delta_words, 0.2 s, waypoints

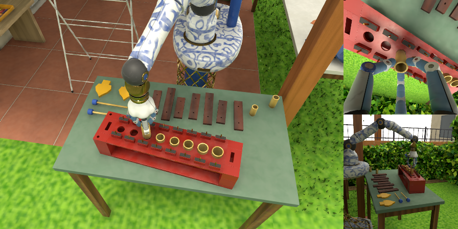R -96 710 498, 2 100 0, 96 -2 -28, 27, tips 0 -21 146, 19 11 146, -18 11 146. Base. Camera 901, 0 79 61, 100 0 0

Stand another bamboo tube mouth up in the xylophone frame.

R right 1 down 13 tipaway 0 close 15t500508496i488494494m512494495
